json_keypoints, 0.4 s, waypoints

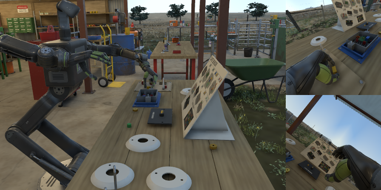R 329 -400 245, 67 19 -71, 69 19 70, 70, tips 15 5 125, 21 89 126, 4 89 125, -12 90 122, -27 91 108. L 471 188 19, -16 -45 -88, -92 39 -3, 19, tips 15 -23 124, 15 -71 126, 6 -43 74, -10 -40 66, -22 -39 60. Base. Camera 636 -1460 460, -12 95 -29, 99 12 -3
{"right": {"points": [248.6, -422.5, 331.0, 298.6, -408.1, 213.9, 360.4, -391.5, 276.5], "thumb": [15.1, 4.6, 124.6], "index": [21.0, 89.1, 125.7], "middle": [4.0, 89.1, 125.4], "ring": [-12.4, 90.1, 121.7], "little": [-27.4, 91.3, 108.1]}, "left": {"points": [490.6, 241.3, 124.3, 453.2, 195.3, 18.1, 489.4, 180.0, 19.3], "thumb": [15.0, -22.8, 124.1], "index": [15.3, -71.1, 125.7], "middle": [5.8, -43.2, 74.1], "ring": [-9.7, -40.0, 65.7], "little": [-21.5, -39.0, 59.5]}, "base": [0.0, 0.0, 0.000]}

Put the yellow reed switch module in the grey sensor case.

{"right": {"points": [248.7, -422.9, 330.8, 298.7, -408.5, 213.9, 360.3, -392.0, 276.3], "thumb": [15.2, 4.8, 124.1], "index": [21.0, 89.4, 125.6], "middle": [4.0, 88.9, 125.4], "ring": [-12.5, 89.9, 121.7], "little": [-27.5, 91.8, 108.2]}, "left": {"points": [462.0, 189.9, 140.5, 453.8, 191.8, 19.2, 489.7, 176.2, 22.9], "thumb": [15.6, -22.5, 124.2], "index": [15.1, -70.7, 125.8], "middle": [5.7, -43.4, 74.5], "ring": [-9.8, -40.1, 65.3], "little": [-21.3, -39.0, 59.6]}, "base": [-0.1, -0.2, 0.000]}
